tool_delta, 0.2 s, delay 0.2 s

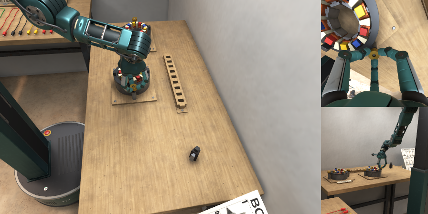R -79 579 559, -1 100 0, 43 0 -90, 21, tips 0 -20 151, 16 9 150, -16 9 151. Base. Camera 665, 4 78 62, 100 -5 0

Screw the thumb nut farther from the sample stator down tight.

R499498499501501606485t500521489i477486485m525484482 B500500500
